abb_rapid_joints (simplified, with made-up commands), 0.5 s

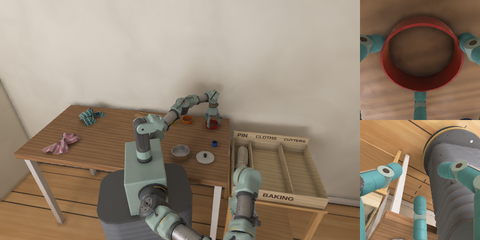R joints 125 60 -96 120 -108 128 38, 365 -290 1041, -1 0 -100, -94 35 1, 49, tips 0 -32 146, 28 16 147, -28 16 146. L joints 103 52 -119 35 -102 103 -62, 536 613 881, 0 0 -100, 98 -18 0, 92, tips 0 56 147, 45 -26 147, -46 -26 147. Torso joints 267. Base. Camera 59 -778 1880, 14 82 -55, 98 -18 -2
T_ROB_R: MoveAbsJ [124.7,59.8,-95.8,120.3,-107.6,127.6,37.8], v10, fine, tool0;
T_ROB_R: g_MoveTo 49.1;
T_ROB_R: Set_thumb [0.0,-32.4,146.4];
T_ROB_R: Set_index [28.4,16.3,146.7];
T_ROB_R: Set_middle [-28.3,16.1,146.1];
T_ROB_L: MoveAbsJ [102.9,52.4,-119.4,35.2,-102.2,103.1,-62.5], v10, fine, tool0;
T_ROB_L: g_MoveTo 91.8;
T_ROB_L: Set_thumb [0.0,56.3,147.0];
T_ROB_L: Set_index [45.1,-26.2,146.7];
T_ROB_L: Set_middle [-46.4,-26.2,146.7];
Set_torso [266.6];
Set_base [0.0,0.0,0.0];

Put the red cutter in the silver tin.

T_ROB_R: Set_thumb [0.0,-32.3,146.4];
T_ROB_R: Set_index [28.5,16.2,146.6];
T_ROB_R: Set_middle [-28.3,16.2,146.1];
T_ROB_L: MoveAbsJ [118.7,62.0,-122.1,65.4,-110.3,109.0,-45.6], v300, fine, tool0;
T_ROB_L: g_MoveTo 76.8;
T_ROB_L: Set_thumb [0.0,46.9,146.8];
T_ROB_L: Set_index [31.8,-19.0,145.5];
T_ROB_L: Set_middle [-33.5,-19.4,145.6];
Set_base [-0.1,0.1,0.0];
